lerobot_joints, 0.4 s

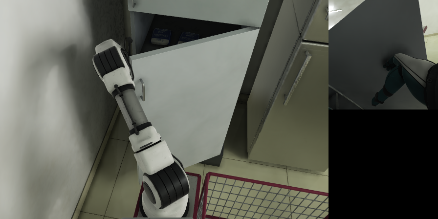R joints 47 56 -22 72 151 -101 26, 415 -674 968, -78 -37 -51, -42 91 0, 94, tips 15 -8 124, 21 102 125, 3 100 125, -13 102 121. Camera 223 334 1880, 10 -66 -75, -98 -18 3
{"j1.pos": 47.0, "j2.pos": 56.4, "j3.pos": -21.8, "j4.pos": 71.7, "j5.pos": 151.2, "j6.pos": -101.1, "j7.pos": 26.0, "grip.pos": 98, "thumb_x.pos": 15.1, "thumb_y.pos": -8.0, "thumb_z.pos": 124.1, "index_x.pos": 21.3, "index_y.pos": 101.6, "index_z.pos": 125.4, "middle_x.pos": 3.5, "middle_y.pos": 99.9, "middle_z.pos": 125.4, "ring_x.pos": -12.6, "ring_y.pos": 102.0, "ring_z.pos": 121.3}

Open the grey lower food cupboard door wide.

{"j1.pos": 45.1, "j2.pos": 48.3, "j3.pos": -22.6, "j4.pos": 89.0, "j5.pos": 147.2, "j6.pos": -90.8, "j7.pos": 28.9, "grip.pos": 99, "thumb_x.pos": 15.1, "thumb_y.pos": -8.0, "thumb_z.pos": 124.1, "index_x.pos": 21.3, "index_y.pos": 101.6, "index_z.pos": 125.4, "middle_x.pos": 4.6, "middle_y.pos": 102.8, "middle_z.pos": 125.2, "ring_x.pos": -11.8, "ring_y.pos": 101.6, "ring_z.pos": 120.6}
